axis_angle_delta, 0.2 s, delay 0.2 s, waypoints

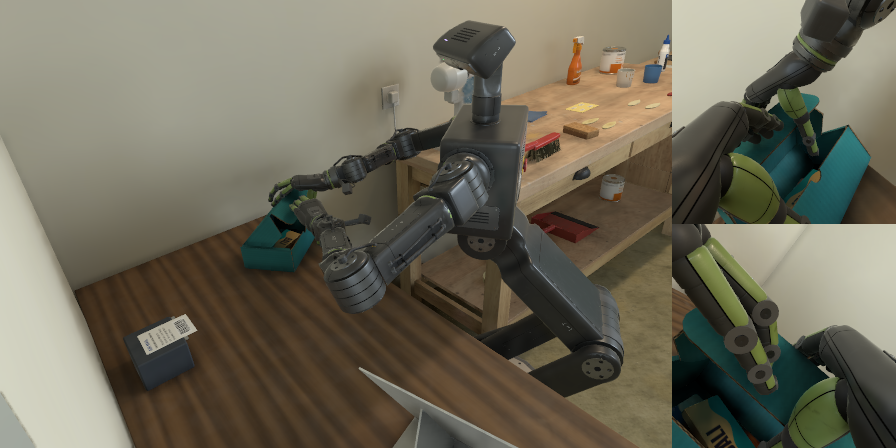R 558 58 139, 54 28 -79, 70 38 61, 96, tips 15 -12 123, 21 95 127, 4 106 125, -12 106 122, -27 103 103. L 462 107 130, 47 -47 -75, -54 52 -67, 96, tips 15 12 123, 21 -106 124, 4 -106 125, -13 -107 122, -29 -104 102. Base. Camera -109 1133 778, 38 -78 -49, -92 -38 -10

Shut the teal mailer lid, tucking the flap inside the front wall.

right position: 0.1 0.0 0.0; thumb: 0.0 0.0 0.0; index: -0.1 0.1 -0.1; middle: 0.0 0.0 0.0; ring: 0.0 0.0 0.0; little: 0.0 0.1 -0.1
left position: 0.0 0.1 -0.1; rotation: 0.35 0.94 0.01 0.4; thumb: 0.0 0.0 0.0; index: 0.0 0.0 0.1; middle: 0.0 0.0 0.0; ring: 0.0 0.0 0.0; little: 0.0 0.0 0.0
base: 0.0 0.0 0.0
